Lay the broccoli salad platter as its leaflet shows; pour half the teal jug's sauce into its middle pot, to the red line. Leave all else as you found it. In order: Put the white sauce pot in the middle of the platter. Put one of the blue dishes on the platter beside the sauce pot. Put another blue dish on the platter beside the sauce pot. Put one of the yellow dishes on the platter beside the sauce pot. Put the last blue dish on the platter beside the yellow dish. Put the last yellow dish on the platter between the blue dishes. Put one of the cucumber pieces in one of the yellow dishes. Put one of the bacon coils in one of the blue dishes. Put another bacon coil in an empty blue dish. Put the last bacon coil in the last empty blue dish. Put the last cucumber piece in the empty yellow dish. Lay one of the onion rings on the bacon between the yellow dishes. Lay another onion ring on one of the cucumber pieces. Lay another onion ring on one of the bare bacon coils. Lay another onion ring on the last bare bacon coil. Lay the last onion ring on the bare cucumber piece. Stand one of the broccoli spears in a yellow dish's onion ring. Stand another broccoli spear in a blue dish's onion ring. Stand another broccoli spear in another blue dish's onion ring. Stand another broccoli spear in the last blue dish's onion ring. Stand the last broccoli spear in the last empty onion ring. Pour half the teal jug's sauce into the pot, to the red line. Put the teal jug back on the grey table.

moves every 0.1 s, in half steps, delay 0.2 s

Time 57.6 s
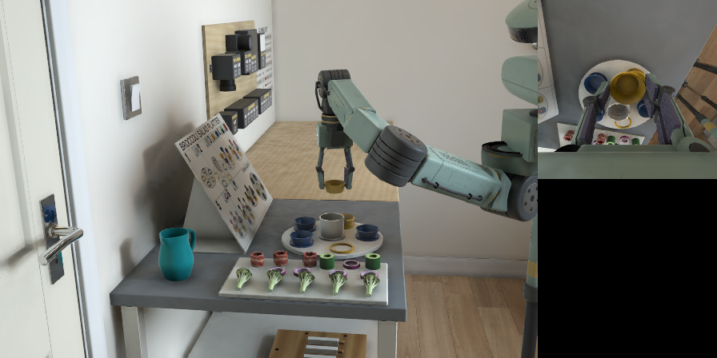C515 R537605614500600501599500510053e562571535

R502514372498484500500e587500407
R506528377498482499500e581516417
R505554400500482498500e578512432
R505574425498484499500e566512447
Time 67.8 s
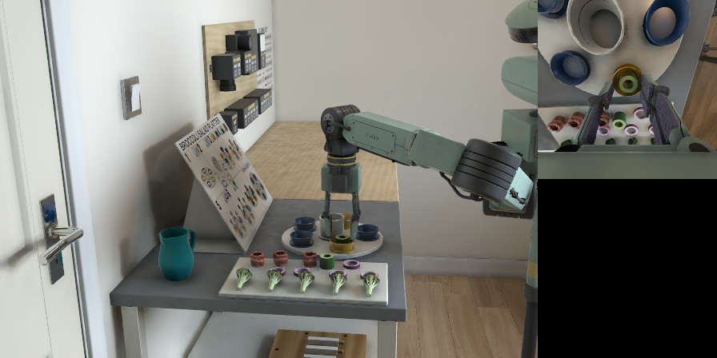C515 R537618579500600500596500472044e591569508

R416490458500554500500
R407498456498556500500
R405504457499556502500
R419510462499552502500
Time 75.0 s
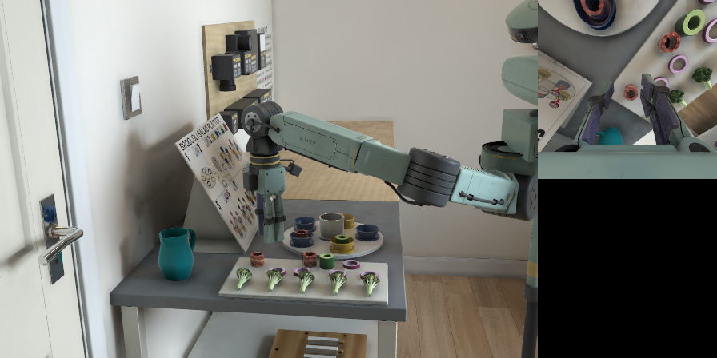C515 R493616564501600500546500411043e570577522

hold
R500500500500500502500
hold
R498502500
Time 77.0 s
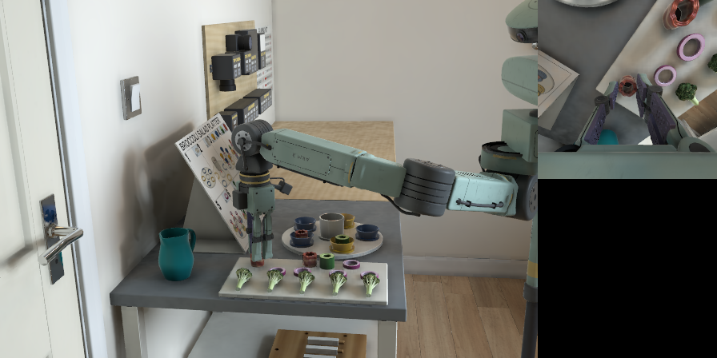C515 R490624562500600500546500411030e569580521

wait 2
R500484502
R504466507
R517450529
R531446554
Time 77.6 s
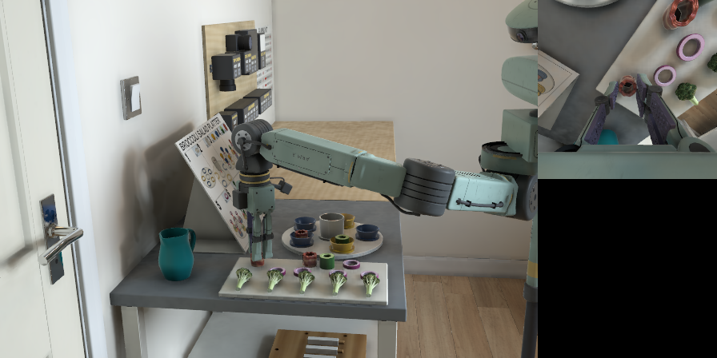C515 R490622563500600500546500411029e569578522

R544460580
R554480596e498474517
R558492604
R560498607
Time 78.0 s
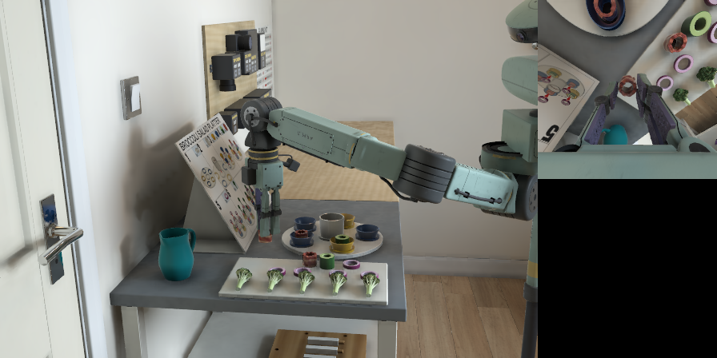C515 R497612576499600500546500411029e569572525

R560500607
R558502605
R554506596
R547514583
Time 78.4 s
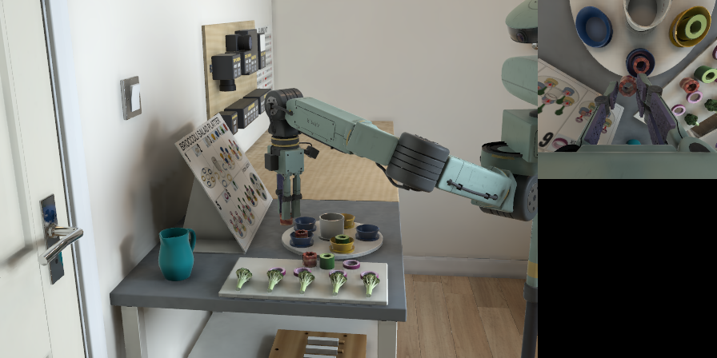C515 R512612602500600500546500411029e565569532

R532522558
R516526531
R505518511
hold
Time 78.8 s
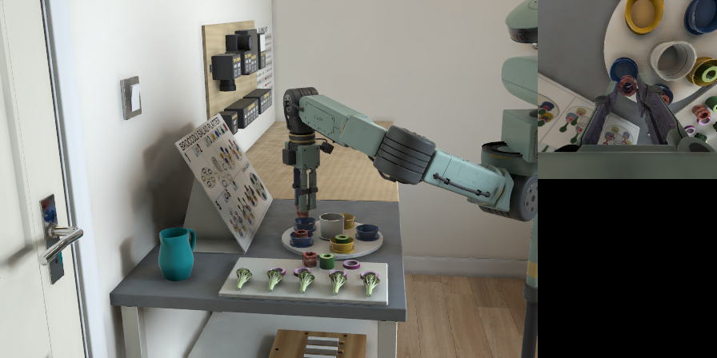C515 R519615615500600500546500411029e562569537

hold
hold
R500510500
R500522502
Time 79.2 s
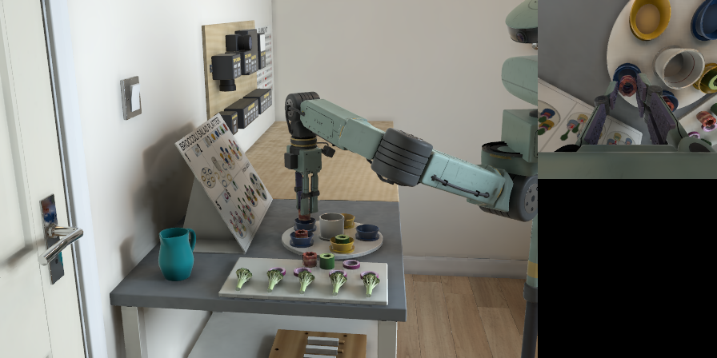C515 R519617616500600500546500411029e561569537

R500528502
R500524500
R500514498
hold
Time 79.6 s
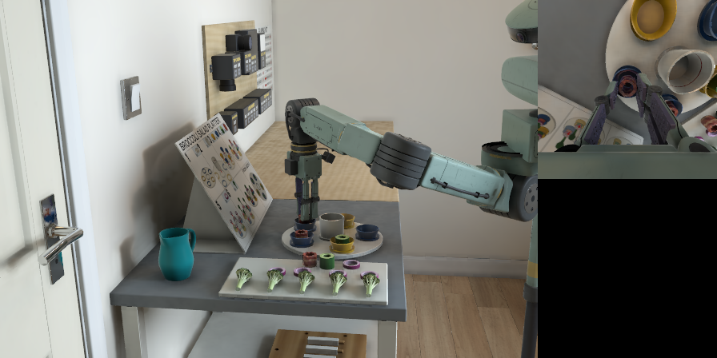C515 R519622616500600500546500411029e561571536

hold
R500500500500500500511
hold
hold
hold
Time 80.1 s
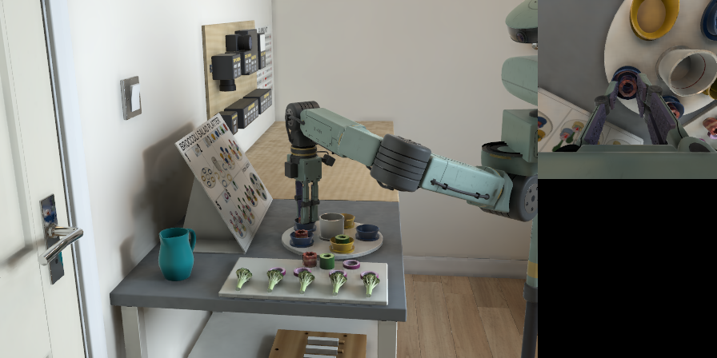C515 R519622616500600500546500411032e561572536

hold
hold
R500486500500496500503
R500470498500488500500
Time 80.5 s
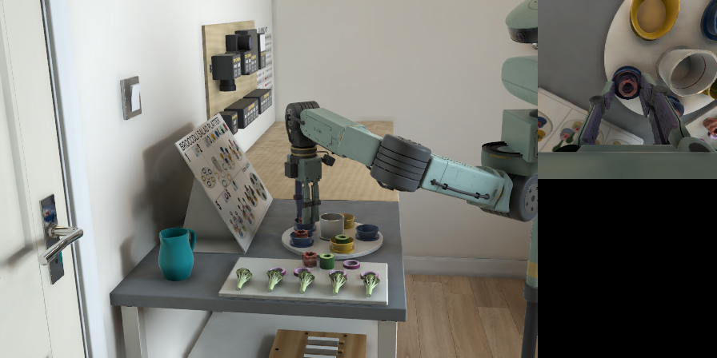C515 R519622616500600500546500411040e561572536

R500460490500474500500
R499458480500458500500
R500462467500446500500e521480483
R500470459500442500500e519496475
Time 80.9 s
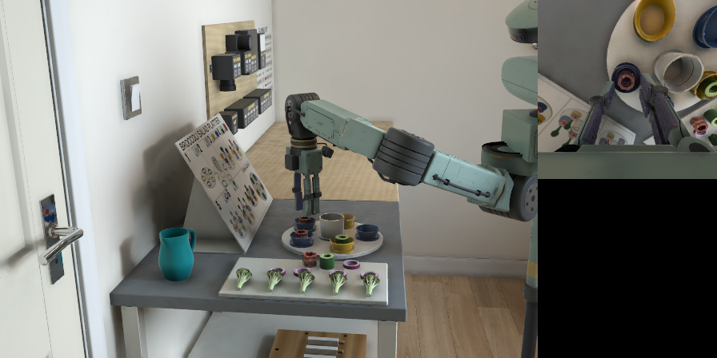C515 R519615614500600500562500421041e563567536

R499482453500442500500e522496472
R499488451500442500500
R500492447500440500500
R498496441500440500500e530500464
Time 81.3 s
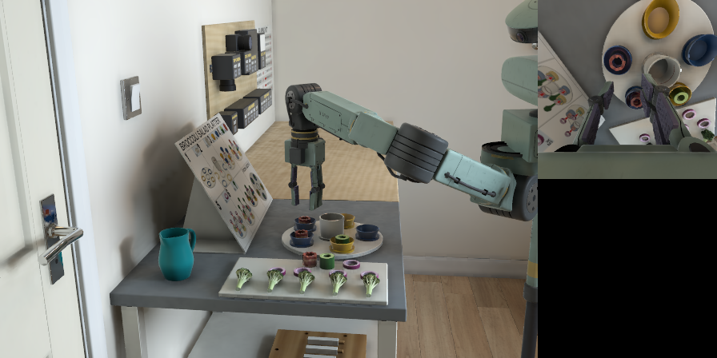C515 R519610602499600500592501460044e569565530

R499498434500442498500e524518461
R498500431500442498500e530510462
R498500431500442500500e537496466
R498500433498442500500
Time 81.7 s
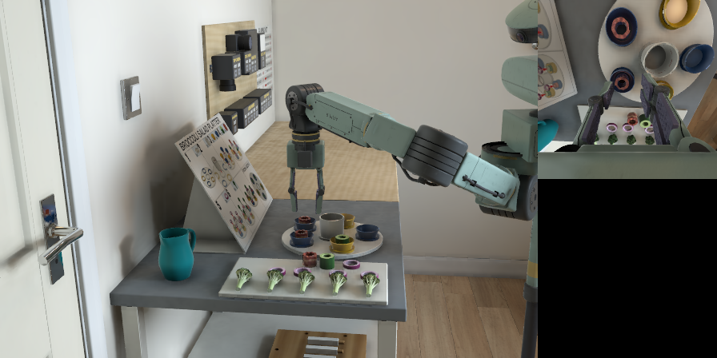C515 R519609588500600501600500503044e576566521

R500500432498440500500
R499502436500442500500
R498504439500442500500e526516471
R499508445500442500500e519522475
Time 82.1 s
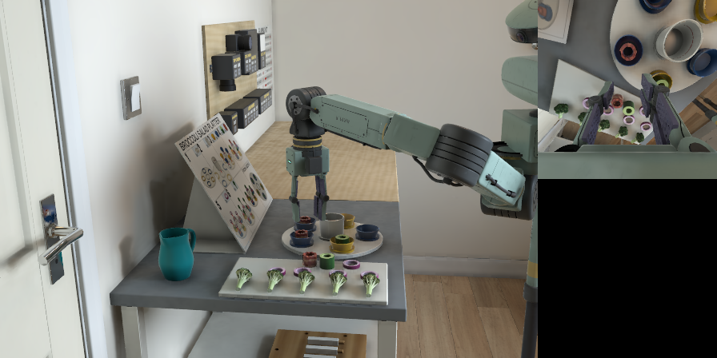C515 R519610576499600500591500541044e585564515

R499514453500442500500
R500518455500442500500
R499526461500446500500
R498536467500452500500
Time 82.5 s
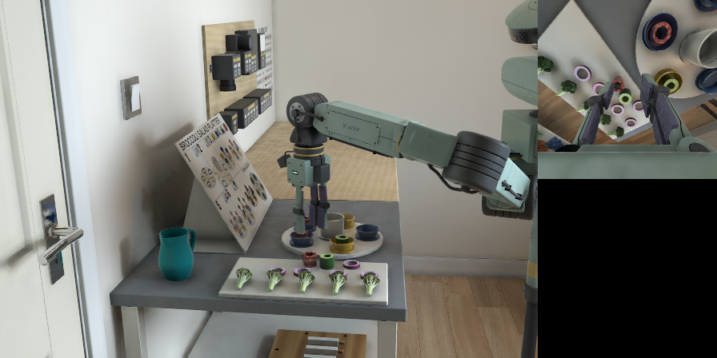C515 R519612565499600500564500577044e590566510

R499532480500462500500
R500524492500476500500e500516492
R500512498500488500500e496518493
hold
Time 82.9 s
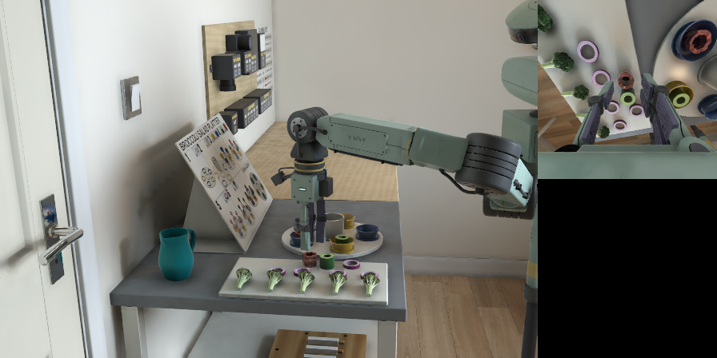C515 R519619560500600500540500592044e593568508

hold
hold
R500508500
R498518500
R498522500
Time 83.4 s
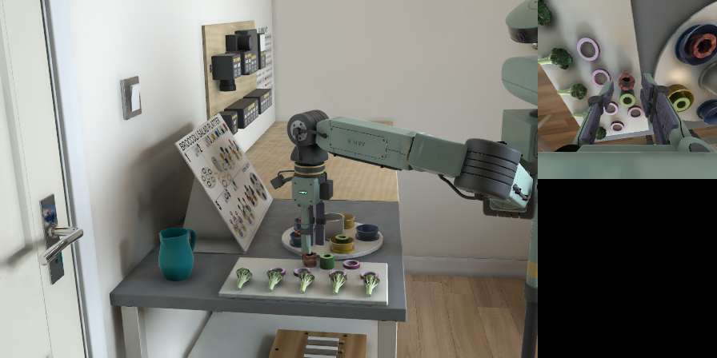C515 R519619560500600500538500592044e592569508

R498518500
R500512498
hold
R500500500
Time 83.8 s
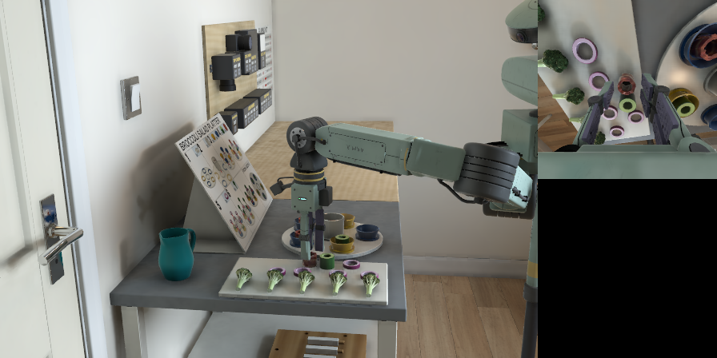C515 R518624560500600500539500592044e592571507

R500498500500500500482
R500500500
hold
hold
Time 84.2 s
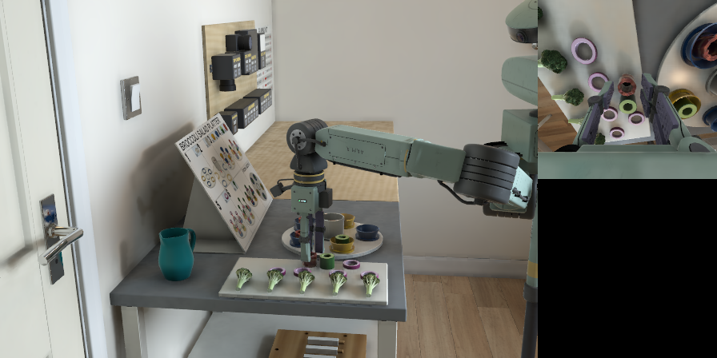C515 R518624560500600500539500592037e592571507

hold
hold
R500500500500500500495
hold
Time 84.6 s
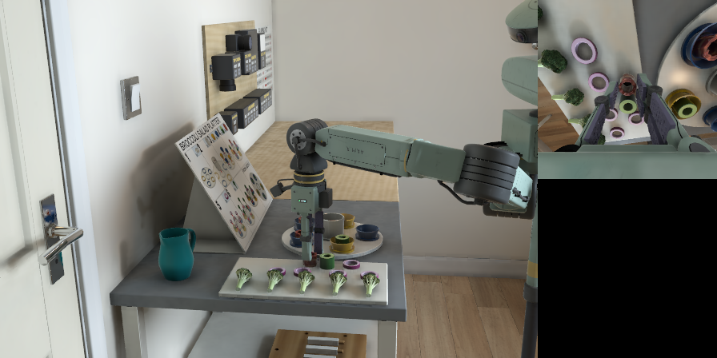C515 R518624560500600500539500592029e592571507

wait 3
R500484500
R503462503
R514438515
R530424530
R553432551e507472511
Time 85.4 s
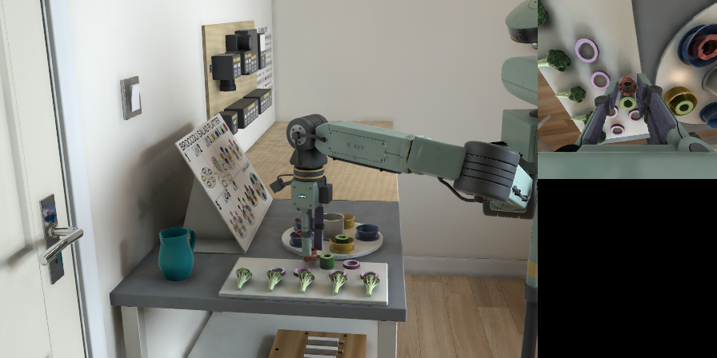C515 R519616561499600500539500592029e592567509

R572448571e497494505
R581470581e496492507
R584488585e499480513
R587504588e482500510
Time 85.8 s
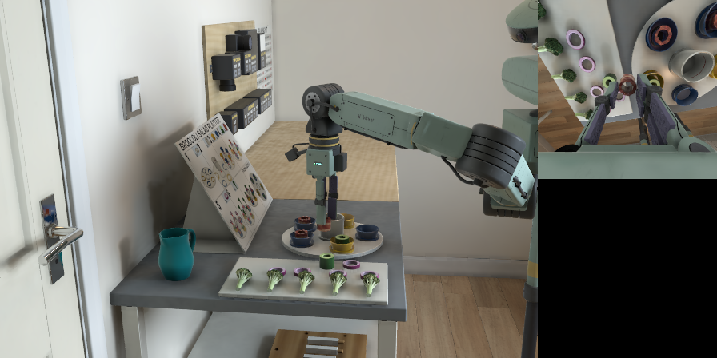C515 R533604575499600500539501592029e594563510

R586516586e470512511
R575536573e473508515
R559552558e468520512
R537554536e462540505
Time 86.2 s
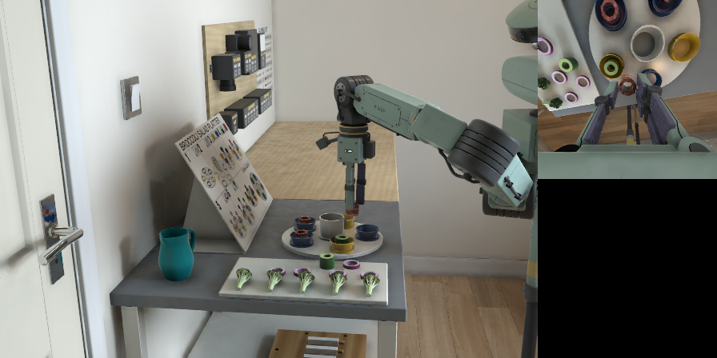C515 R549606591499600499539501592029e590562513

R516544517e471538501
R503522505e487520499
R500508502
hold
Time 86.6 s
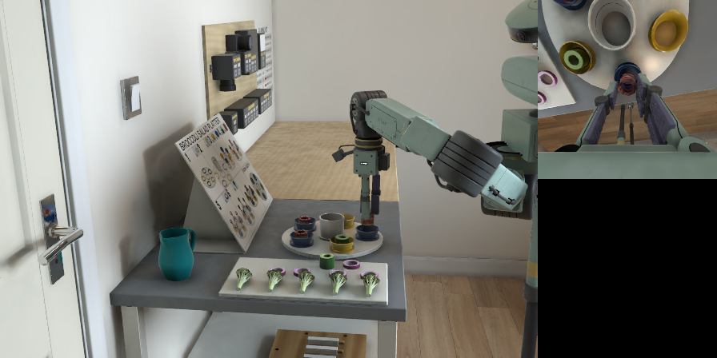C515 R555616597500600500539500592029e584569513

hold
R502508500
R502514500
R500518500
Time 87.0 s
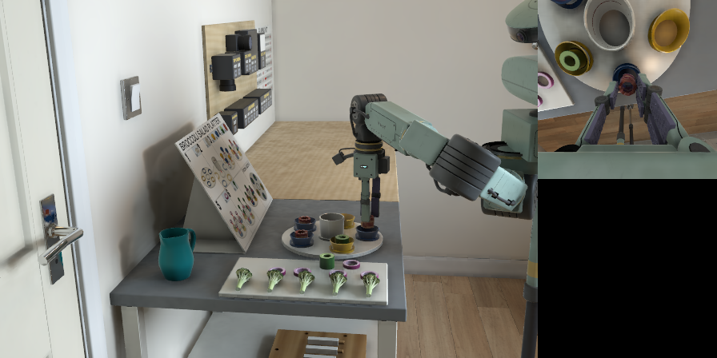C515 R555617598500600500539500592029e584569513

R500518500
R500518500
R500516500
hold
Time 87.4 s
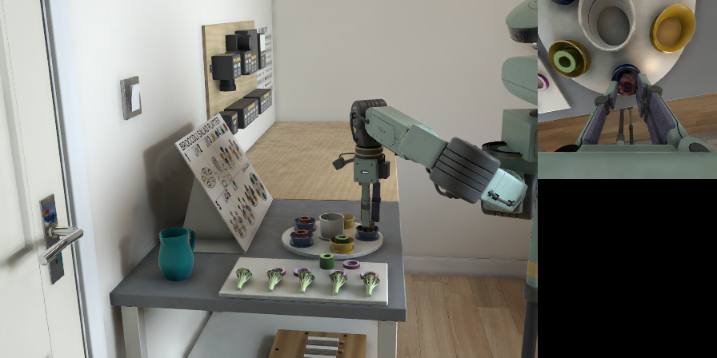C515 R556621598500600500539500592029e584571512

hold
hold
R500500498500500500511
hold
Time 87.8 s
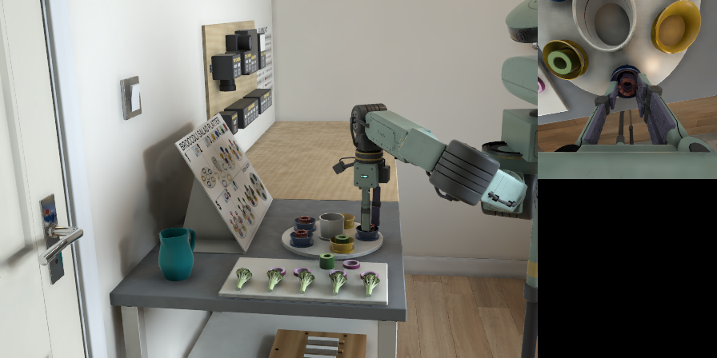C515 R556622598500600500539500592029e584571512

hold
hold
hold
hold
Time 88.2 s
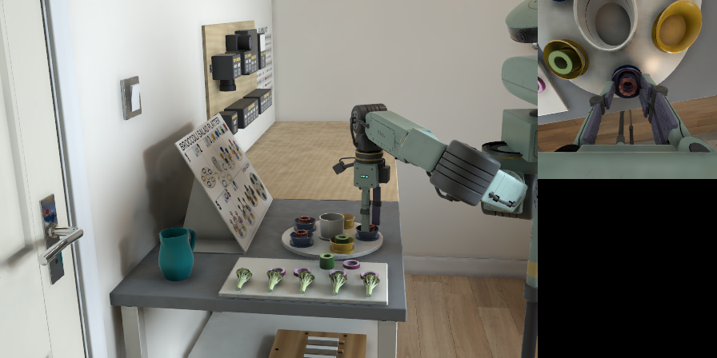C515 R556622597500600500539500592040e584571512

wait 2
R498484500500500500503
R494468493
R478464466
R456468436
R439480416
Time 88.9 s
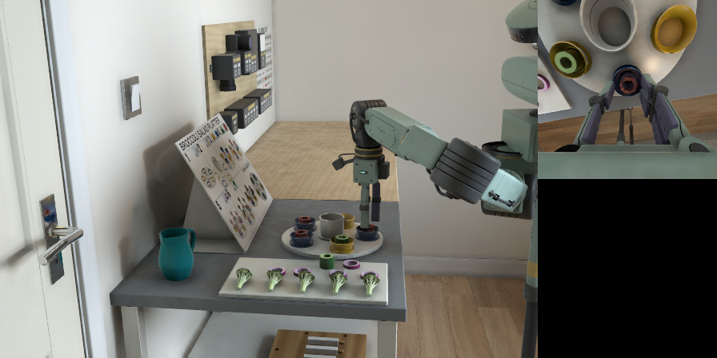C515 R554617595500600500539500592043e586570511

R433494407
R429500400e533516476
R429502400498500500500e537494483
R435508409e524496490
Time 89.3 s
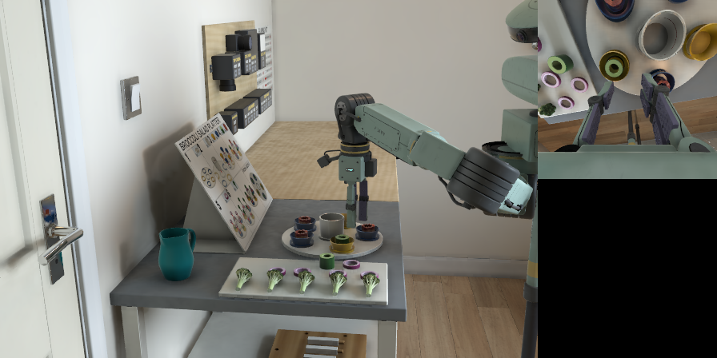C515 R542614578500600501539499592043e593575505

R444514421
R460522444
R479526472
R491518490
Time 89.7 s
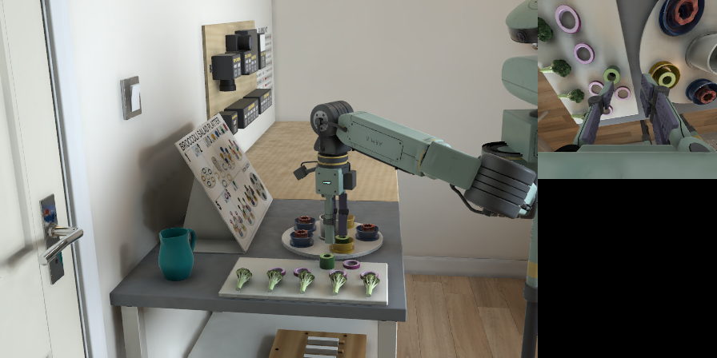C515 R529616559501600501538499592043e597577503

hold
hold
hold
R500510500
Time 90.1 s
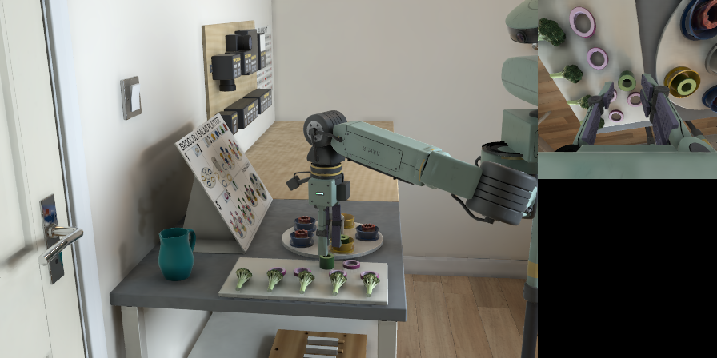C515 R527619557500600500539500592043e597578502

R500518498
R500522498
R500520500
hold
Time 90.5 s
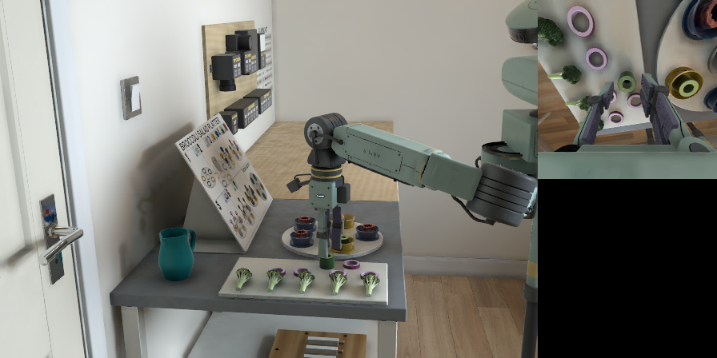C515 R527622556500600500539500592043e597579502

hold
R500500500
R500500500500500500483
hold
hold
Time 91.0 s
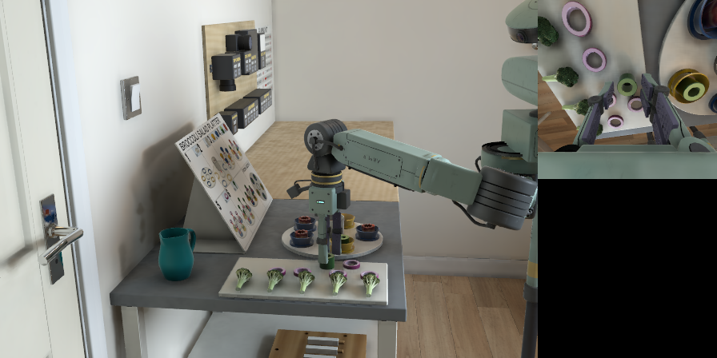C515 R527624556500600500539500592043e597580501

hold
hold
hold
hold
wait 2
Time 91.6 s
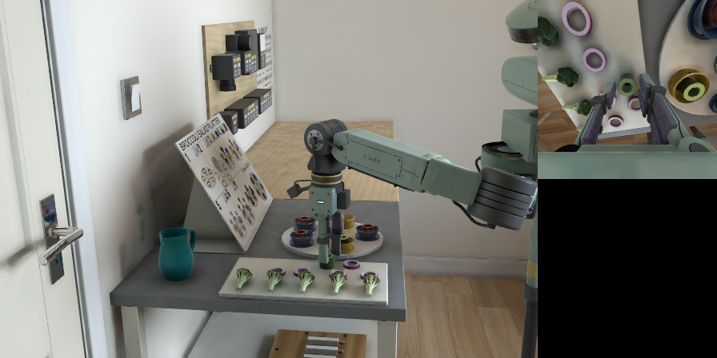C515 R527624556500600500539500592030e597580501

hold
R500502500500500500495
hold
hold
hold
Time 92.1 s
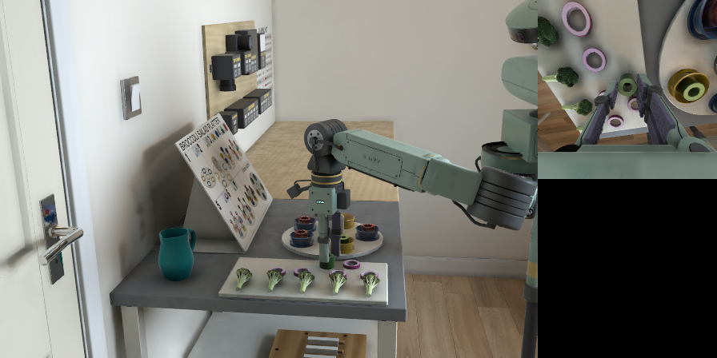C515 R527624556500600500539500592030e597580501

hold
R500484500
R501464504
R505440519
R510426541
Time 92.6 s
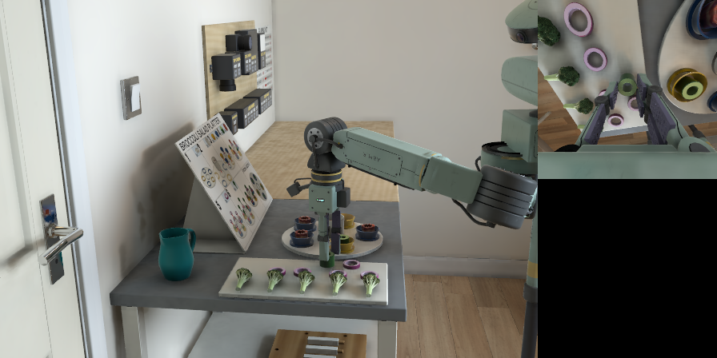C515 R527619557500600500538500592029e597578502

R519430572
R527450594
R530470610
R531486614
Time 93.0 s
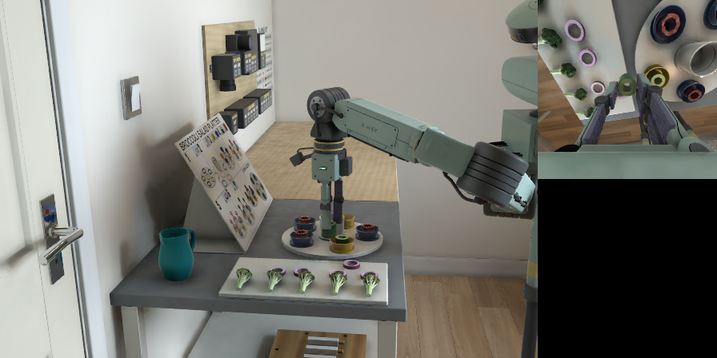C515 R531606571500600500538501592029e592568508

R532494616
R533500620e437488556
R532508616e428506560
R531518612e437500564
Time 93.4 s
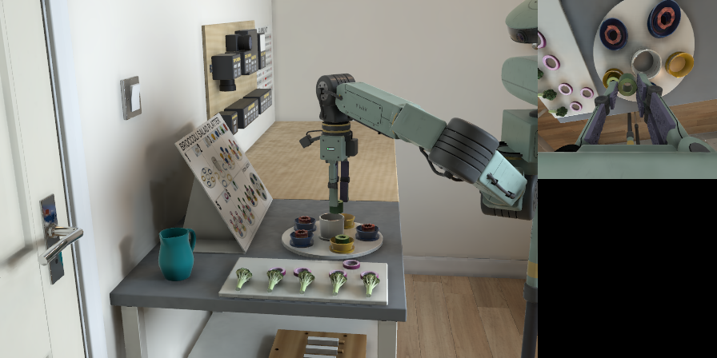C515 R538604596500600499538501592029e580562520

R527536598e438516558
R520550575e441538545
R511552545
R504542518
